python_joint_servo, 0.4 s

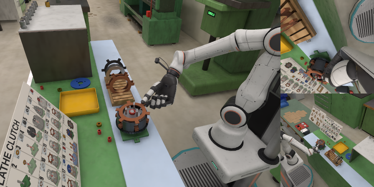R joints 57 -13 138 34 84 43, 459 -147 940, 87 50 0, -4 9 -100, 0, tips 22 57 177, 23 75 178, 9 64 89, -14 61 79, -31 59 72. Torso joints 338. Base. Camera 710 506 1498, -27 -77 -59, -95 30 4
arm.servo_j([0.999, -0.223, 2.407, 0.593, 1.467, 0.743])
arm.gripper.move(0.000)
arm.move_thumb(0.022, 0.057, 0.177)
arm.move_index(0.023, 0.075, 0.178)
arm.move_middle(0.009, 0.064, 0.089)
arm.move_ring(-0.014, 0.061, 0.079)
arm.move_little(-0.031, 0.059, 0.072)
torso.move(0.338)
base.move(0.000, 0.000, 0.000)

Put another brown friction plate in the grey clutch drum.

arm.servo_j([0.998, -0.215, 2.417, 0.604, 1.454, 0.731])
arm.move_thumb(0.032, 0.094, 0.160)
arm.move_index(0.030, 0.041, 0.162)
arm.move_ring(-0.014, 0.062, 0.079)
